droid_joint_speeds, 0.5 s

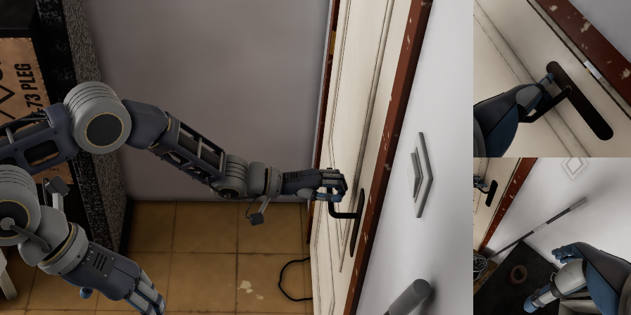R joints -31 4 -7 109 -24 35 40, 644 31 462, 0 0 -100, 100 0 0, 81, tips 13 -10 103, 18 89 104, 3 90 105, -11 90 102. L joints 42 77 13 66 141 44 -156, 886 493 150, 72 0 -69, -66 -29 -69, 0, tips 54 -81 67, 19 -68 88, 4 -71 93, -11 -66 89. Torso joints 649. Camera 901 -375 1246, -16 65 -75, 97 23 -1

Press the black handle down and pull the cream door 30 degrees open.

[0.00, 0.00, 0.00, 0.00, 0.00, 0.00, 0.00, 0.00, 0.000, 0.000, 0.000, 0.000, 0.000, 0.000, 0.000, 0.000, 0.000, 0.000, 0.000, 0.000, 0.07, 0.15, 0.10, -0.04, -0.12, 0.07, 0.32, 1.00, 0.000, 0.000, 0.000, 0.000, 0.000, 0.000, 0.000, 0.000, 0.000, 0.000, 0.000, 0.000, 0.000]
